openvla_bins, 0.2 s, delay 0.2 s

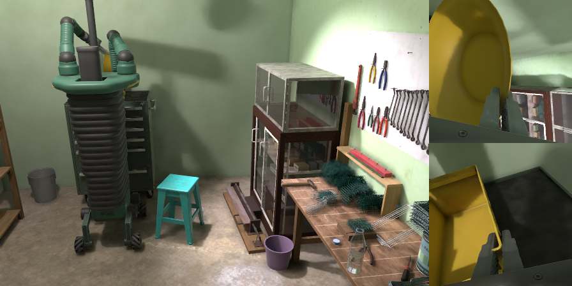R -792 -470 3053, -5 26 97, 100 0 5, 8. L -911 -755 2979, 68 53 51, 73 -56 -40, 6. Base. Camera 1021, 0 -94 -34

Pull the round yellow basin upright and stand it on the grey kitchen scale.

128 128 128 128 127 127 61 118 144 125 129 122 156 0 128 128 128
